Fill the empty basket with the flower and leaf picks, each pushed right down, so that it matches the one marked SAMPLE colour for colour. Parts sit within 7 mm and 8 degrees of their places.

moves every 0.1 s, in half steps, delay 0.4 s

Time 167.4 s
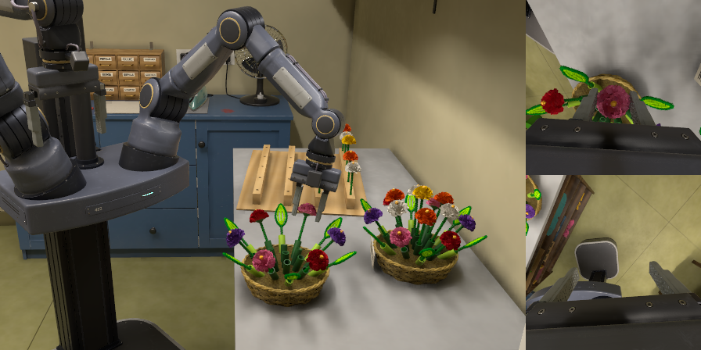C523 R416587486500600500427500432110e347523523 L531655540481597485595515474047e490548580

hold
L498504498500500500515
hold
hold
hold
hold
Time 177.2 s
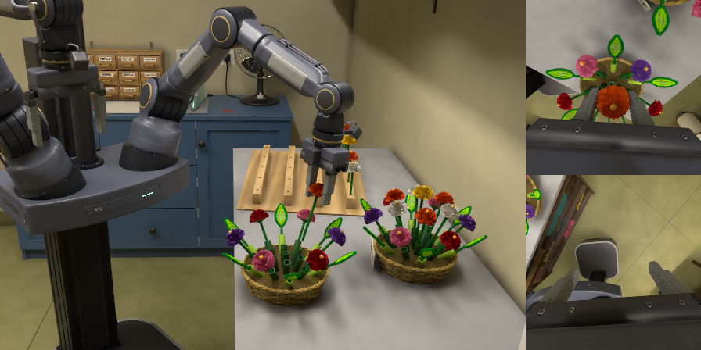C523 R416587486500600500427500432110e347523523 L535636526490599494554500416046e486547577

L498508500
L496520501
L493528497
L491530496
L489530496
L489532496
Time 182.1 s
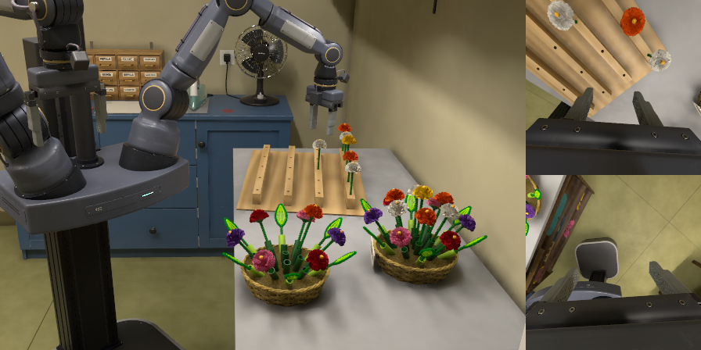C523 R416587486500600500427500432110e347523523 L550629642498600499562500421062e485533625

L510540592502498498500
L506544564
L502542536502500498500
L499524515
hold
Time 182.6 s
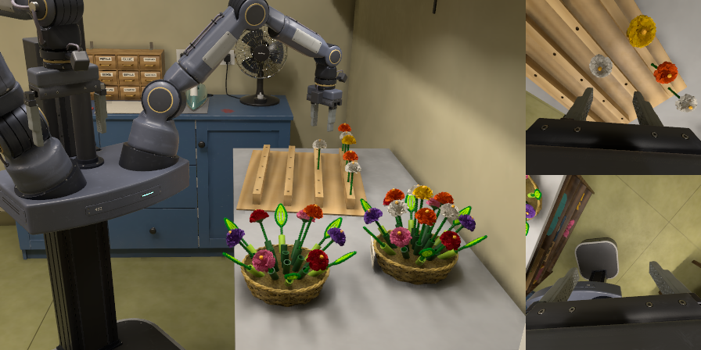C523 R416587486500600500427500432110e347523523 L554638670499600499564500423062e496544633

hold
hold
hold
L494518499
L491538498500498500500
L492552500
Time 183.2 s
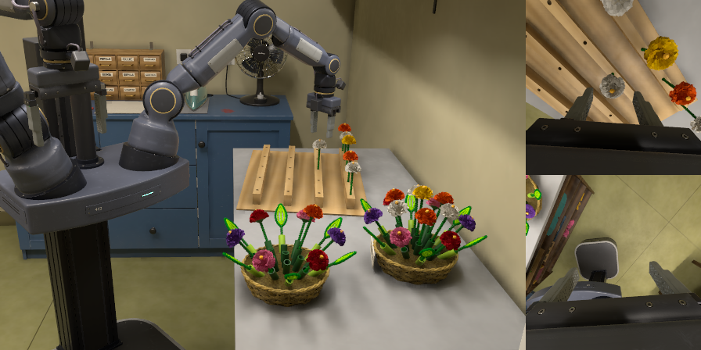C523 R416587486500600500427500432110e347523523 L555644675500600500564500423062e499548635

L496554501
L496548501
L498536500
L498518500
hold
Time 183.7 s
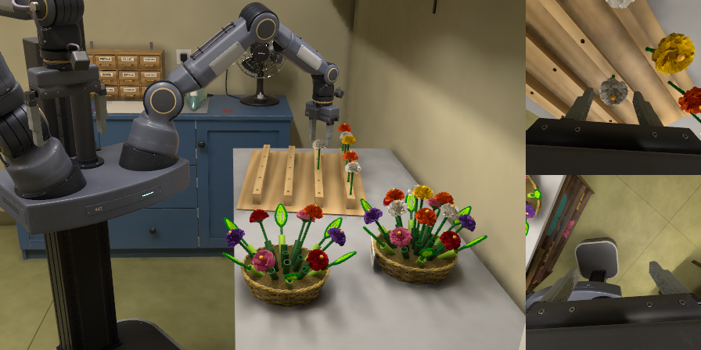C523 R416587486500600500427500432110e347523523 L554654675500600500564500424062e502552636

hold
L496498499500500498460
L496498499500500498460
L496498501500500500460
hold
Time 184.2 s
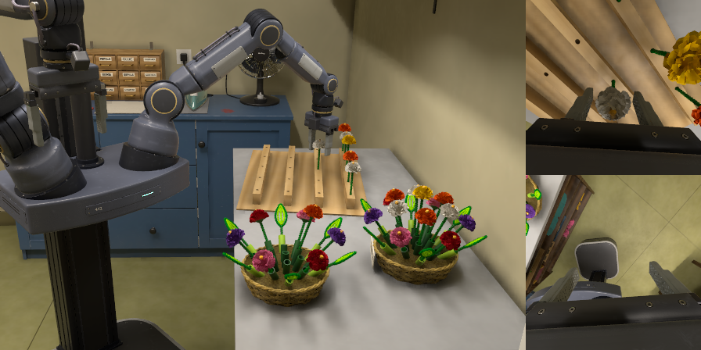C523 R416587486500600500427500432110e347523523 L554659675500600500564500424062e504555637

L498498500500500500460
L498498500500500500490
L498498500500500500490
L496498501500500500490
hold
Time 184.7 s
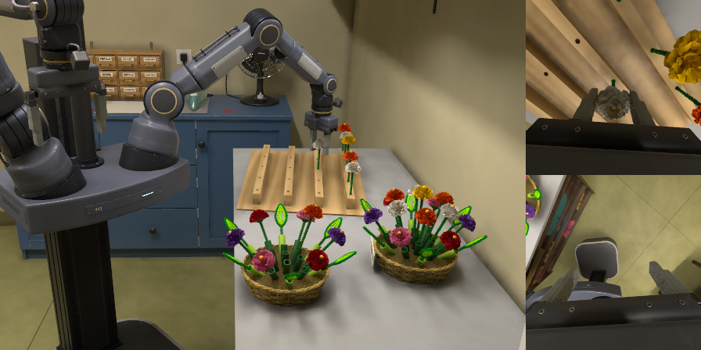C523 R416587486500600500427500432110e347523523 L554659675500600500564500424047e503554637

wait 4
L498476500
L498450498
L496428493
L493422479
L493430448502500500500
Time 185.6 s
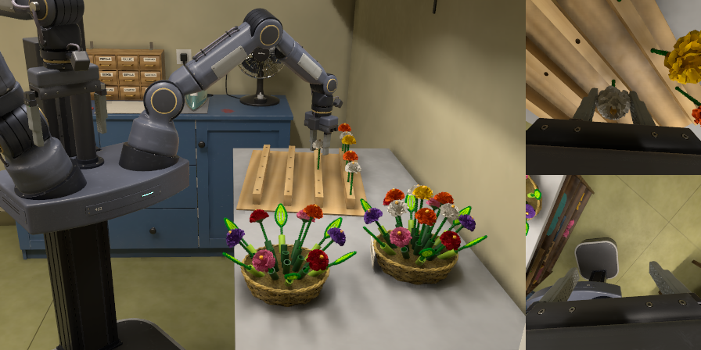C523 R416587486500600500427500432110e347523523 L554658675500600500564500424047e503554637

L488446419502502498500
L484460401502502498500
L483466395502502498500
L482470398503502497500
L479472396503502495500
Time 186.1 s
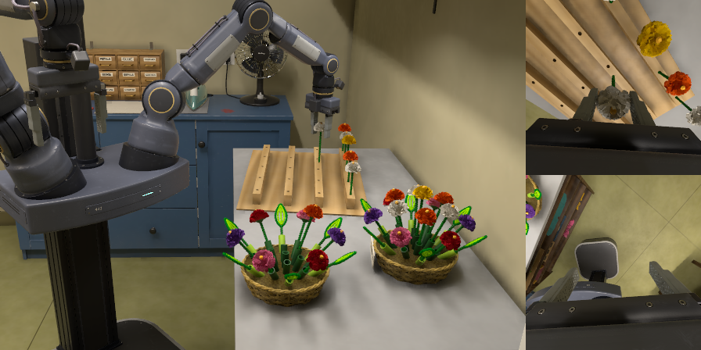C523 R416587486500600500427500432110e347523523 L553641667501600501564500423047e496544633

L478474398503502495500
L479476394503502495500
L479478396503502495500
L478480398503502495500
L474480399503502495500
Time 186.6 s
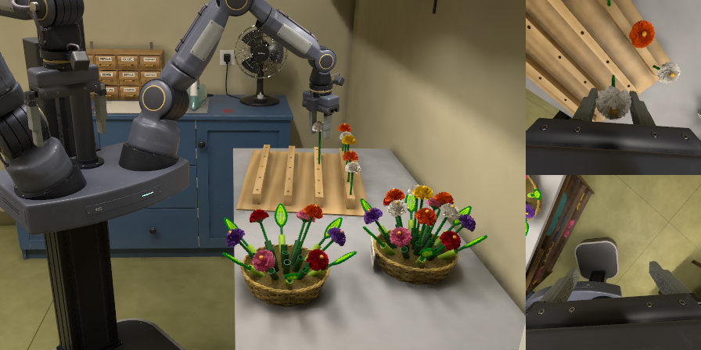C523 R416587486500600500427500432110e347523523 L548632636505600504563500422047e481530623

L471482398503504495500
L471482398503504495500
L471482398503502495500
L467484397503502495500
L466486399503502495500
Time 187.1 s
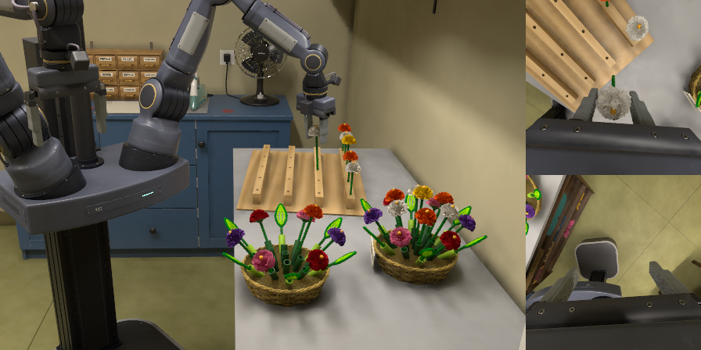C523 R416587486500600500427500432110e347523523 L542627608510599507561500421047e473525618

L464486401501502496500
L464486399503502495500
L462488400503502495500
L460490400503504495500e483504440
L458490401503504495500
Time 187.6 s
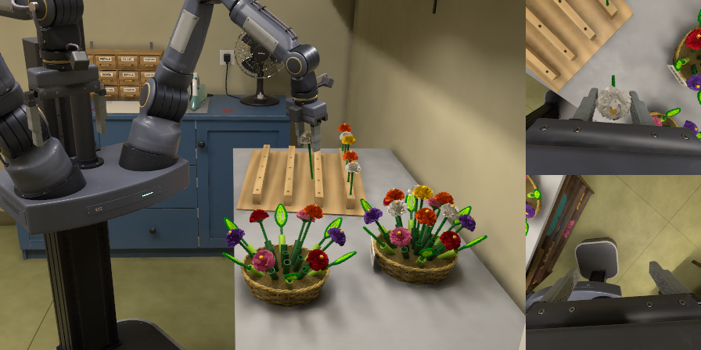C523 R416587486500600500427500432110e347523523 L534623580514598510559500419047e469524610

L456490403503502495500
L454492404503502495500
L453494408503502495500
L453498406503502495500
L453500406501504496500
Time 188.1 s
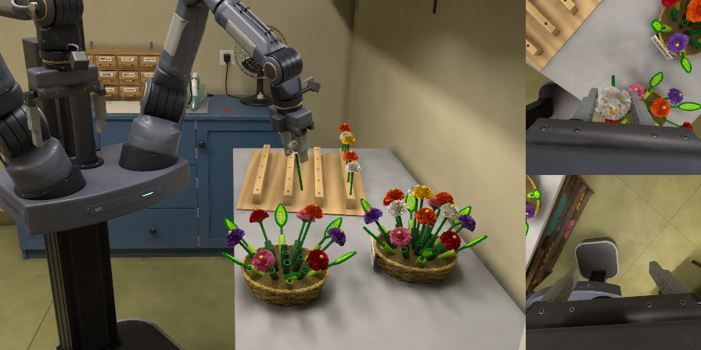C523 R416587486500600500427500432110e347523523 L523620552519597513557500418047e464525594

L451502406501504496500
L450504404503502495500
L450510404503502495500
L456520411503502495500
L470544431
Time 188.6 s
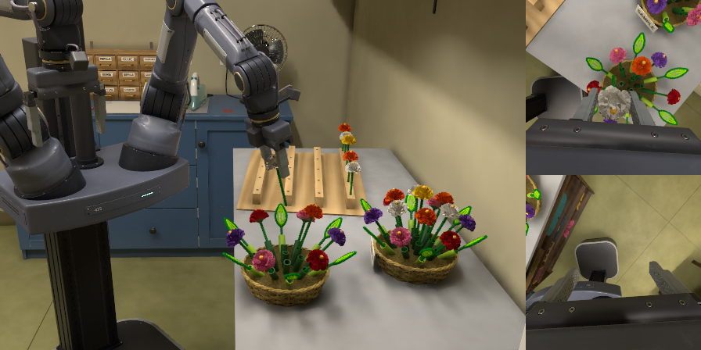C523 R416587486500600500427500432110e347523523 L511620526524596516555500417047e458531577

L489564457500502498500
L505564485
L511554502
L508530508
hold
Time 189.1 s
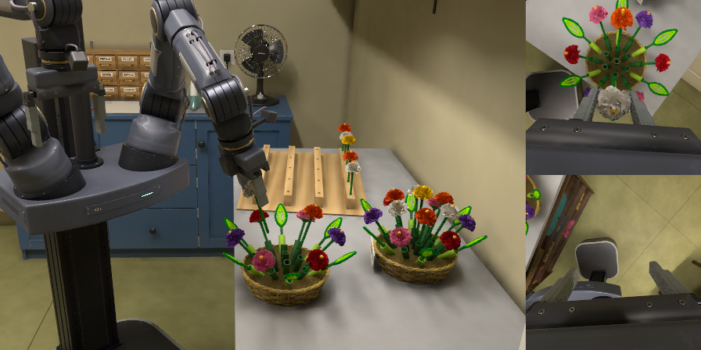C523 R416587485500600500427500432110e347523523 L501629505527594518554501416047e454543559

hold
hold
hold
hold
L501498504
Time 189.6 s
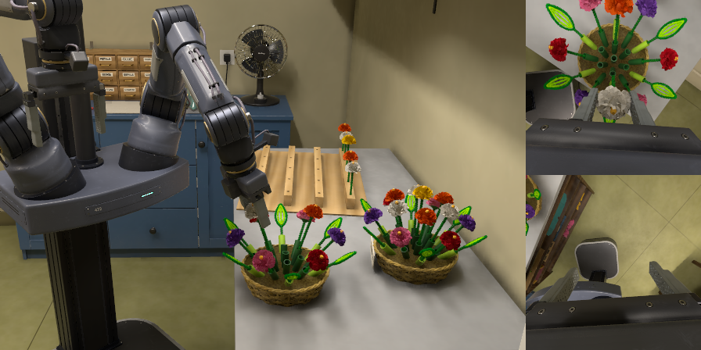C523 R416587485500600500427500432110e347523523 L503637505528595517554500416047e455545557

hold
L501500504
L501500504
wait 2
L501504506
L504514507
L506522509
L508528508
L510532508
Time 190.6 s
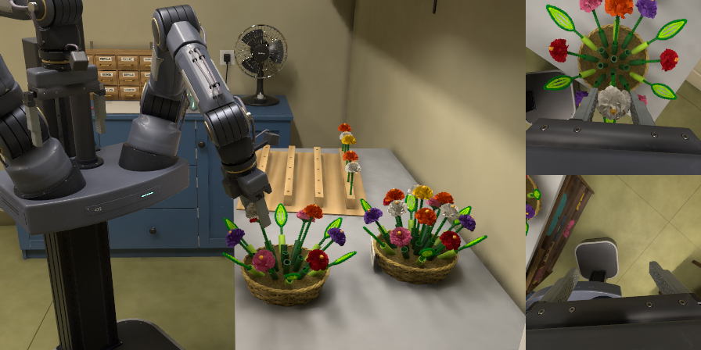C523 R416587485500600500427500432110e347523523 L503637505528595517554500416047e455545557

L510532510
L508528508
L506522507
L503514505
hold
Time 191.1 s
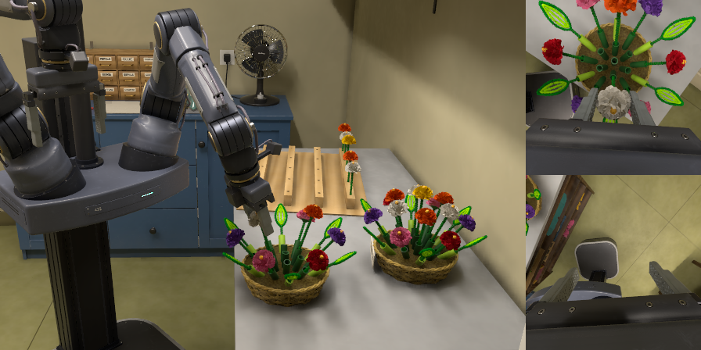C523 R416587485500600500427500432110e347523523 L505643507527595518554500416047e457547556

hold
hold
L501504504500500500515
hold
hold
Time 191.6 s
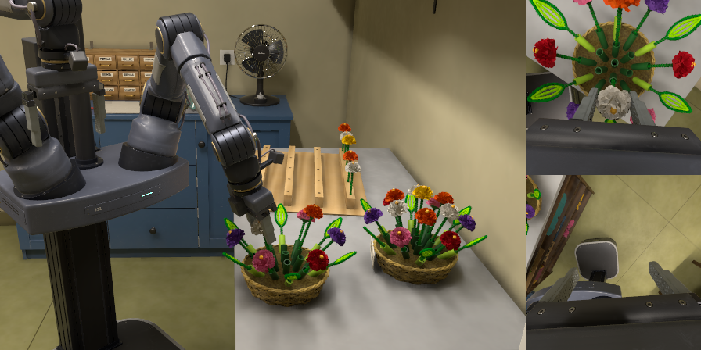C523 R415587485500600500427500432110e347523523 L506648507528594517554500416047e458549554

hold
hold
hold
L500498502
hold
hold
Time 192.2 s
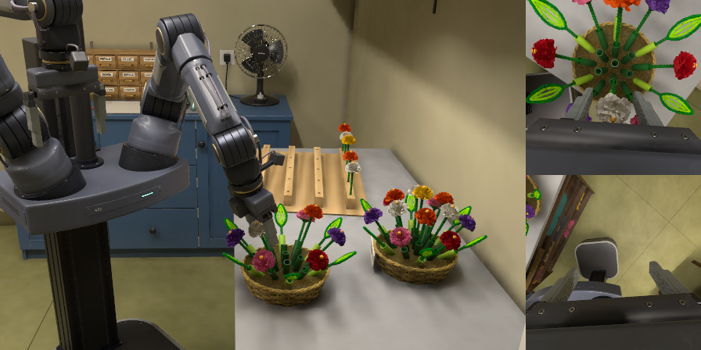C523 R416587485500600500427500432110e347523523 L506649508528594518554500416062e458550554

L493478497
L487452497
L489428506
L499418523
L518432553498500502500
L538454582497502505500
L551474593497502507500
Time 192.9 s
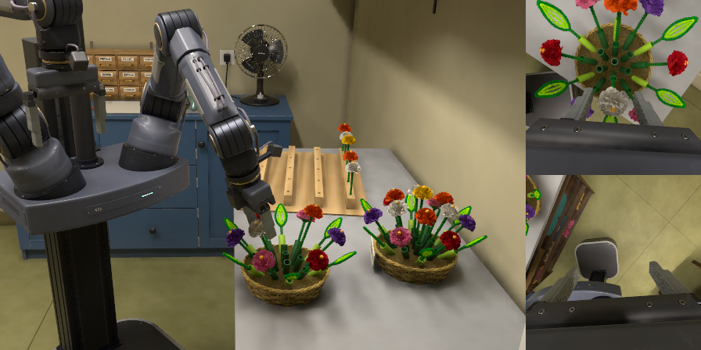C523 R416587485500600500427500432110e347523523 L505642507528594517554500416062e456547556

L554482595497502507500
L556488596497502507500
L554492595496504509500
L556496596496504509500
L556498596495504507500
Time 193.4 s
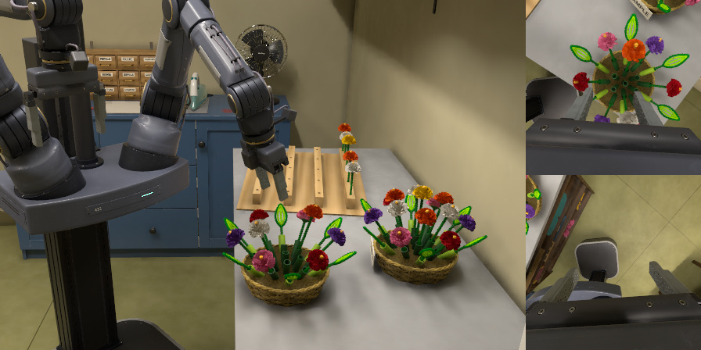C523 R416587486500600500427500432110e347523523 L515628527524596515552500415062e461533575

L554500595497502507500
L554502595497502507500
L556504594495504507500
L555506592495504507500
L556508594497502507500
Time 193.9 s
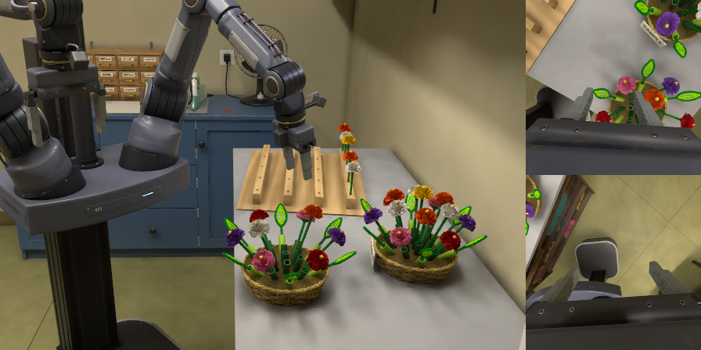C523 R416587486500600500427500432110e347523523 L528627550518598510549500413062e469529589

L557510594497502507500
L555510592495504507500
L556512594495504507500
L555514592495504507500
L555516592495502507500
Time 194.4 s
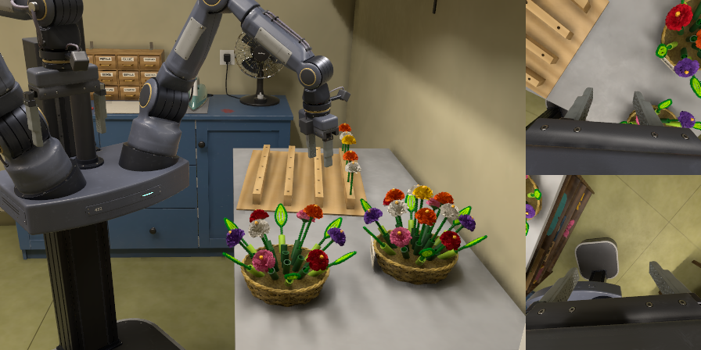C523 R416587486500600500427500432110e347523523 L545630578510599506547501412062e479530604

L555518592497502507500
L553520591497504505500
L552526589497504505500
L551530585
L538532563498500502500
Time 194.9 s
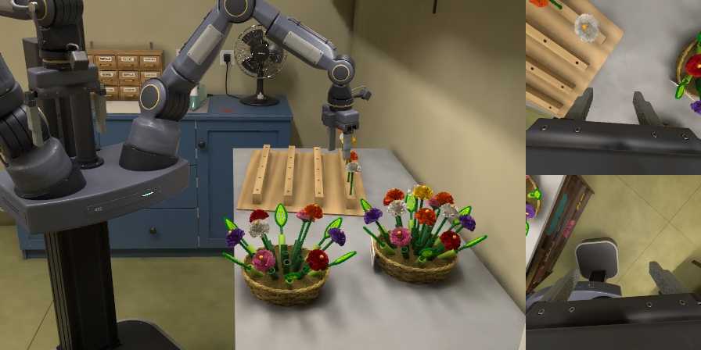C523 R416587486500600500427500432110e347523523 L561634604503600502544500410062e491537611

L524532542
L509518521
L501504504
hold
hold
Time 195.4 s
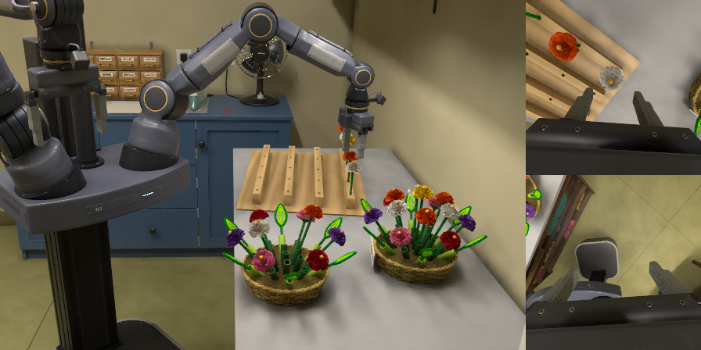C523 R416587486500600500427500432110e347523523 L573643623499600500542500409062e503549617

hold
hold
L496496501
L496496499
hold
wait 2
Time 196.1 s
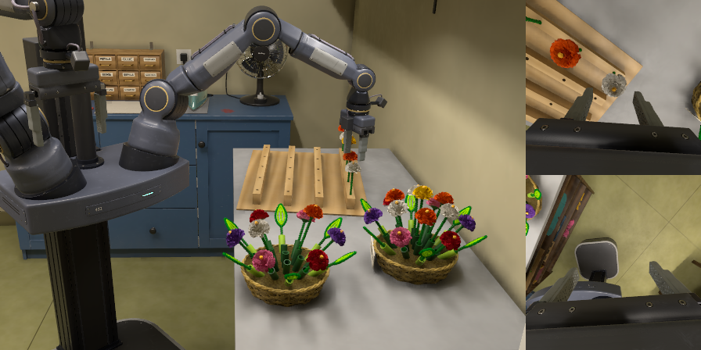C523 R416587486500600500427500432110e347523523 L573643623500600500543500409062e503550617

L498518500
L500538498500502500500
L500552498
L500556500
L496548501
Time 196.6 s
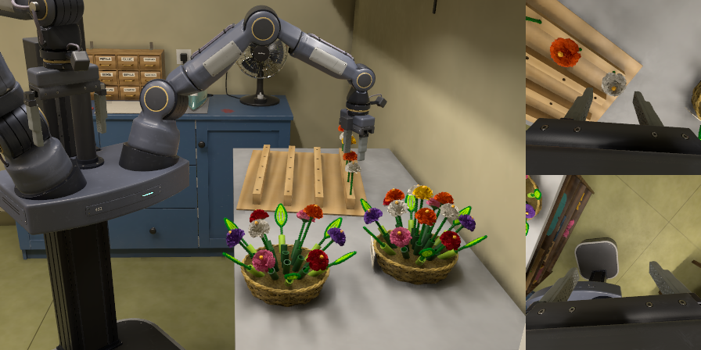C523 R416587486500600500427500432110e347523523 L573645623500600500543500409062e503550617

L496536501
L498520500500500498500
hold
hold
L498496500500500500460
